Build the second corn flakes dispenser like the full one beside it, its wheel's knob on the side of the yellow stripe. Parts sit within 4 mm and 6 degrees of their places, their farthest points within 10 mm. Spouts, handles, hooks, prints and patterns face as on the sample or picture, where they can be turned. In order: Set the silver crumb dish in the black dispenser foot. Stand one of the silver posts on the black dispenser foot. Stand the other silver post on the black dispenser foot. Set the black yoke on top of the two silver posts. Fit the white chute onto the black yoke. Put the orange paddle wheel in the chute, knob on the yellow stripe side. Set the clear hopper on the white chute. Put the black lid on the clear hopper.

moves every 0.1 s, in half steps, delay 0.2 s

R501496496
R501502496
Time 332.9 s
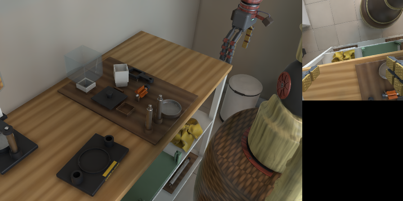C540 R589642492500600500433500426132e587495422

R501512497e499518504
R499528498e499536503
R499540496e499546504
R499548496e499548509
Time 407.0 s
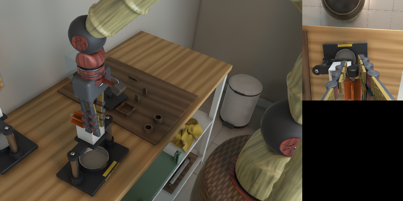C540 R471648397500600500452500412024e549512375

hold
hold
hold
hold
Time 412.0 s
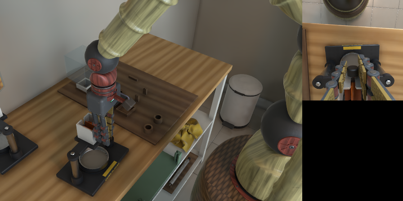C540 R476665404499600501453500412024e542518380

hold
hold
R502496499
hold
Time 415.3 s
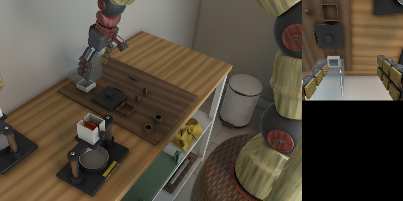C540 R458652478471594518447500415112e539526408

R480506587506502513500
R483504571506502511500
R489502554507502508500
R493500536506500506500
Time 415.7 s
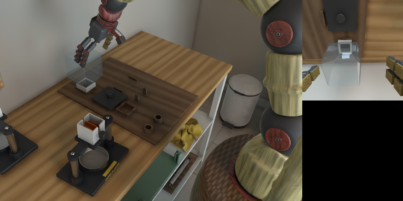C540 R452654500463590523445499416132e537534418

R495498523504500505500
hold
hold
hold
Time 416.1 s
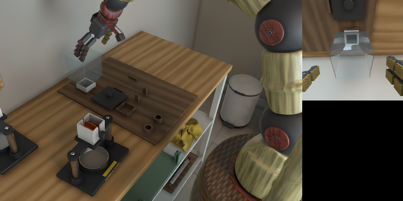C540 R451654506461588526445500416132e536536421

hold
hold
R501498497
hold
hold
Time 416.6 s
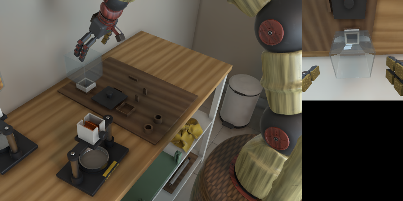C540 R451654506461588526445500416132e536536421

hold
R497512503500502500500
R492528507
R484542509
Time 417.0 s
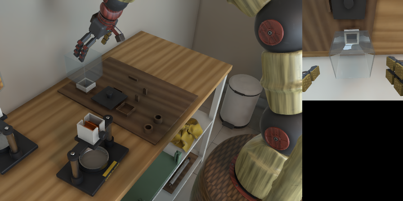C540 R450657506461588526445500417132e535537422

R481546513
R481546513
R483542512501502502470
R486530509
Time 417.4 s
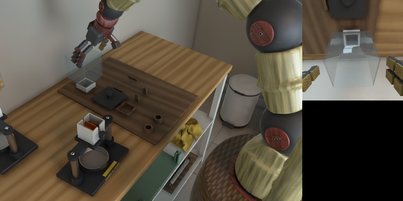C540 R446666509461588526444500417132e530544426

R493520504500500500500
R497506503
hold
hold
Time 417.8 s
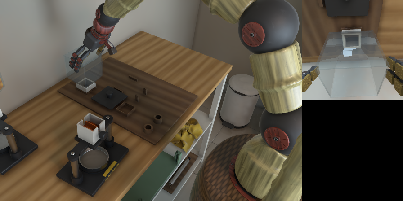C540 R443672511461588526444500417128e528549428

hold
hold
hold
R502484499
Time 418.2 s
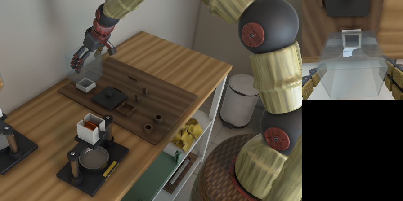C540 R443671511461588526444500417109e528549429

R502468499
R503448497503500501490
R506440487
R512438467500498500500
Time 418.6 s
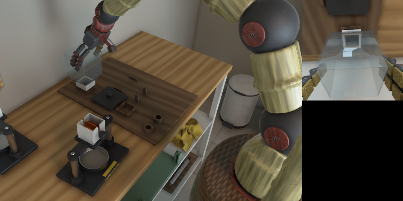C540 R443665510461588527444500417109e529546427

R518442446
R525450424500498500500
R529456410500498500500
R532458401
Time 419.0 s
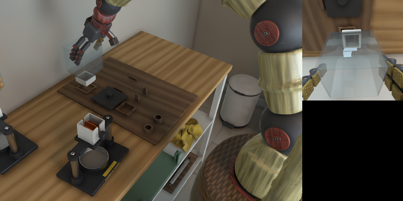C540 R447654497461588527445501416109e534535418

R531456401497496499500
R531454403497496499500
R531452408497496499500
R531446408
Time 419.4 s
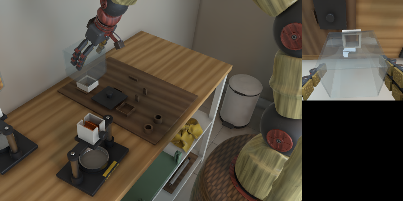C540 R453646478460588526447500415109e543523403

R531444408498496501500
R531442408500496500500
R531442410
R529440410497498499500
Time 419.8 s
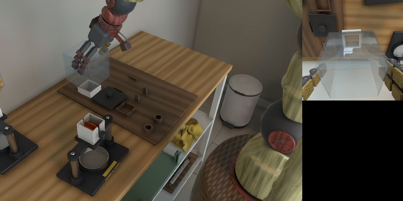C540 R459635458460588525449501414109e555513388

R529442410497496499500
R529442410
R530442412498496501500
R529442415
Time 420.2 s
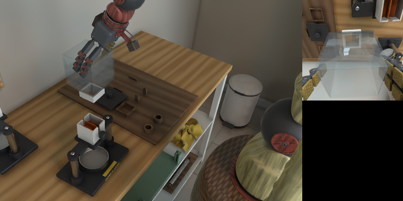C540 R465623438460588524450501413109e568507375

R528448419
R524458425500498500500
R520474434500496500500
R516504453
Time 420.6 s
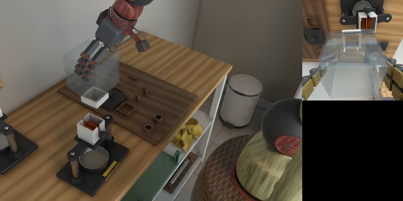C540 R471612419459588524452501412109e583504366

R510528473
R504534488
R503522497
R506510498
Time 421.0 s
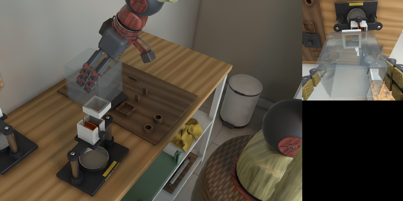C540 R472618413459588523452500412109e585505365

hold
hold
hold
hold
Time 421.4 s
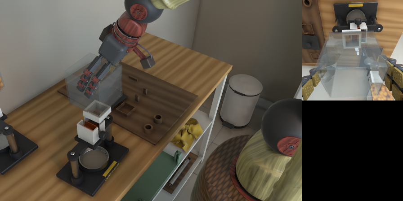C540 R472619413459588522452500412109e585505365

hold
R503496503
hold
hold
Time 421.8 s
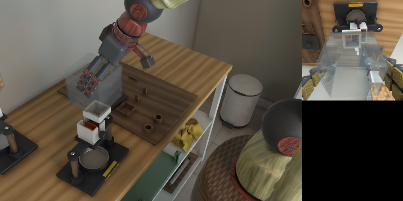C540 R472619413459588522453500412109e584505365

hold
R502496499
R499498496
R496498493
R496498493
R496498493
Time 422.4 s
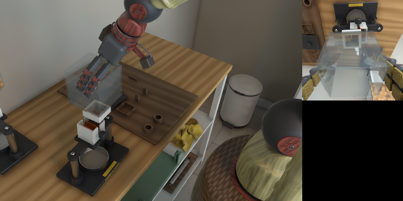C540 R471620413459588522452500412109e584505365

R497498492
R497496492
R496496493
R496498493
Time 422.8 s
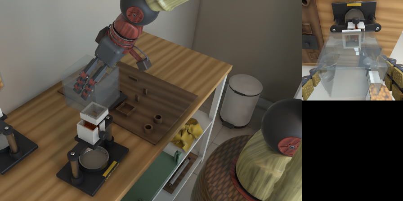C540 R470620411459588523452500412109e583505365

R496498493
R497498492
R497500492
R501504496
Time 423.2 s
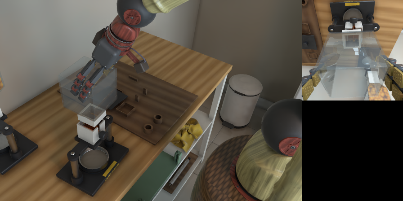C540 R468621410459588523452500412109e581505366

R502506499498502501500
R503506501
R501506502500500500500
R501506502
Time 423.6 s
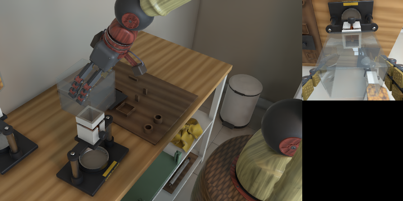C540 R467622409459588522452499412109e580506366

R501506502
R503506501
R506508500
R506514500
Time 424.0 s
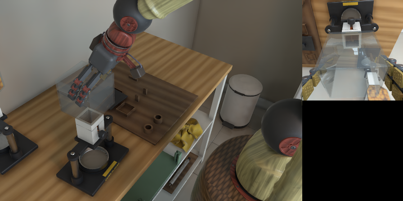C540 R467624409459588522452500412109e578506367

R504518501
R503496501500500500500
hold
hold
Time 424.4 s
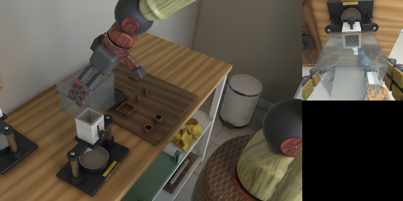C540 R467624409458588523452500412109e578506367

hold
hold
hold
R503498501499500498515
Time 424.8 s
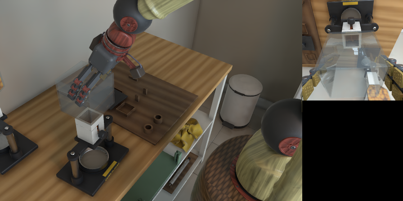C540 R467624409458588522452500412109e579506367

hold
R504498501
hold
hold
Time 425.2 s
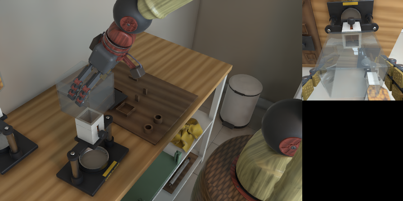C540 R466624410459588522452500412109e578506367

hold
hold
hold
R504492499
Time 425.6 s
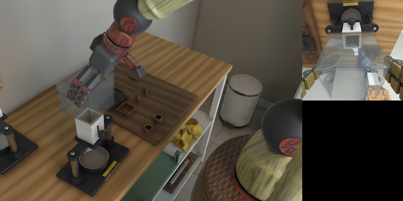C540 R467624409459589522452500412124e578506367

R509482497
R517468494
R524458490
R525446487
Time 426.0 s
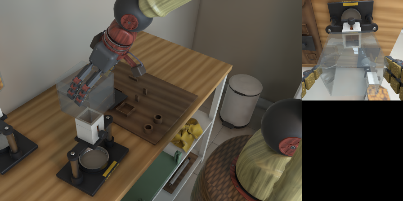C540 R468621409459589522452500412124e582505366

R522430491
R517416494
R511402501
R515402514499500498500
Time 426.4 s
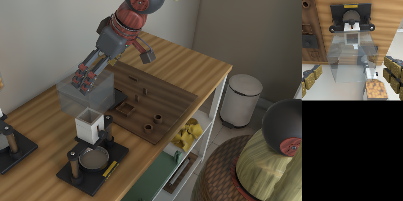C540 R473604407459588522452500412124e592504362

R534428539496502495500
R550468561493502492500
R557514572495502491500
R558548573495504491460
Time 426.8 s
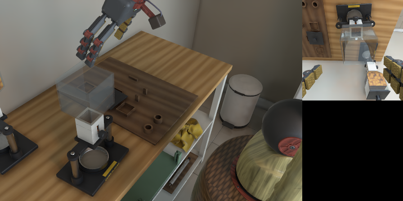C540 R479592414462590520452499412124e597503359

R553566571495504491460
R547572571495504491460
R538574572496504489500
R533576573496502489500
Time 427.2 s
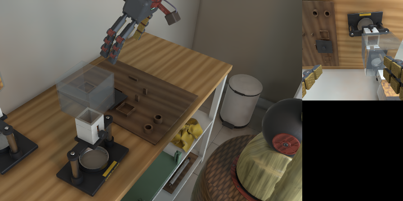C540 R490605429467593516450498413124e591503361

R525576576497502491460
R518580574497504491460
R510580575497504491460
R506580574496504489460
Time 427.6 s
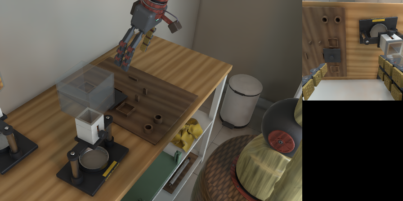C540 R494622445475596513448498414099e577505372

R499580574496504489465
R492580572495504491500
R485580570495502491500
R479578570497502491500
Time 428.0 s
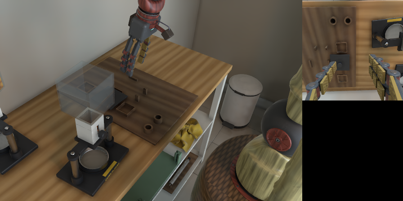C540 R494639461483598508446498416062e562511391

R470576569497504491500
R463574565497504492500
R454574564497502492500
R449572561497502492500
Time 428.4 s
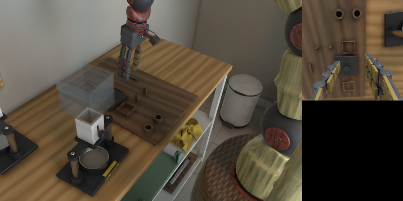C540 R487656476490599504444498417055e547523410

R443570557497502492500
R444568552499502492500
R448566547500502494500
R456562540499502496500
